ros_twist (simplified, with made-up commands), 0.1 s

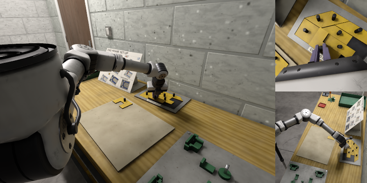R 864 277 39, 31 35 -88, 75 -66 0, 12. Base. Camera 251 -205 472, 61 64 -46, 71 -70 -3

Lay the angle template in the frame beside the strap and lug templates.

twist: {linear: {x: 0.001, y: -0.001, z: -0.011}, angular: {x: 0.00, y: 0.00, z: 0.00}}
gripper: {position: 0.000}
cmd_vel: {linear: {x: 0.000, y: 0.000}, angular: {z: 0.00}}
